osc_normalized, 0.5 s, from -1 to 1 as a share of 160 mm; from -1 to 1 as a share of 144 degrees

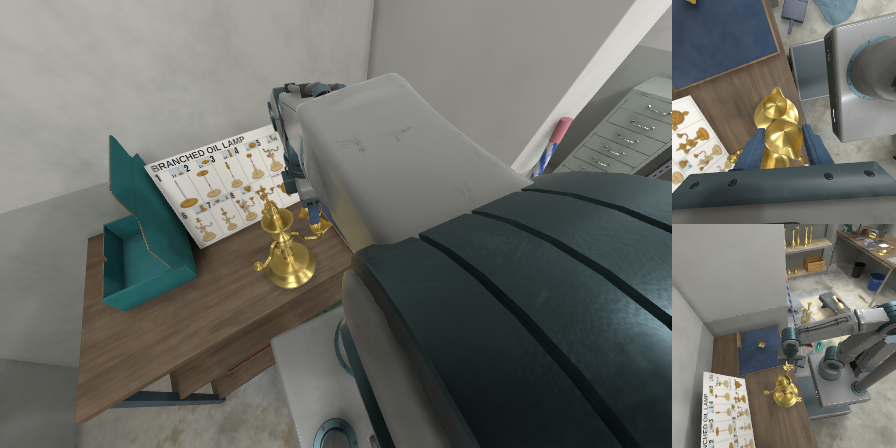R 324 27 292, 1 -1 -100, -99 12 -1, 46. Base. Head -25 52. Camera -9 118 677, 56 -26 -79, -42 -91 0

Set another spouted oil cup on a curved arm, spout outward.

[-0.148, 0.762, -0.121, 0.002, -0.003, 0.110, 0.34, 0.000, 0.000, 0.000, 0.000, 0.000]
